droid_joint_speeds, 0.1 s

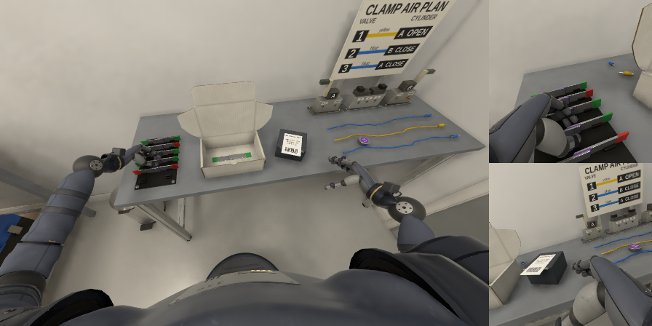R joints -33 24 34 120 82 -42 10, 402 -360 928, 46 68 -57, 88 -44 18, 96, tips 15 -12 123, 21 106 124, 4 106 125, -13 107 122, -28 104 102. L joints 15 46 -14 89 70 -47 14, 581 316 875, 9 -53 -84, -100 -6 -7, 18, tips 15 -30 125, 24 -63 126, 6 -63 126, -10 -40 66, -21 -39 59. Torso joints 733. Camera 122 -9 1435, 58 -7 -81, -12 -99 0

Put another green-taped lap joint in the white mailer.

[0.00, 0.00, 0.00, 0.00, 0.00, 0.00, 0.00, 0.00, 0.000, 0.000, 0.000, 0.000, 0.000, 0.000, 0.000, 0.000, 0.000, 0.000, 0.000, 0.000, 0.000, 0.000, 0.000, 0.00, 0.00, 0.00, 0.00, 0.00, 0.00, 0.00, 0.81, 0.000, 0.000, 0.000, 0.000, 0.000, 0.000, 0.000, 0.000, 0.000, 0.000, 0.000, 0.000, 0.000, 0.000, 0.000, 0.000]
